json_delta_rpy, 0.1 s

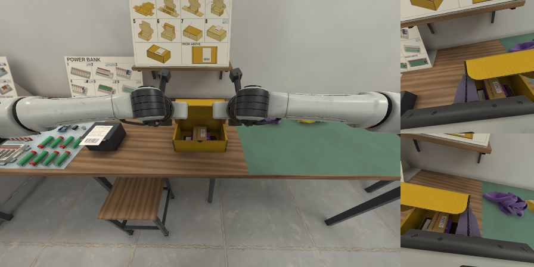R 595 -99 147, 78 2 -63, 3 -100 1, 2. L 596 98 147, 78 -3 -62, -4 -100 -1, 2. Base. Head 0 43. Camera 152 0 453, 73 0 -68, 0 -100 0

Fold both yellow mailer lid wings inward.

{"right": {"position": {"x": -3.8, "y": 0.6, "z": -3.0}, "rotation": {"roll": 0.5, "pitch": -3.6, "yaw": -1.1}, "grip": 0.00}, "left": {"position": {"x": -3.7, "y": -0.3, "z": -4.0}, "rotation": {"roll": -0.6, "pitch": -3.1, "yaw": 1.4}, "grip": 0.00}}
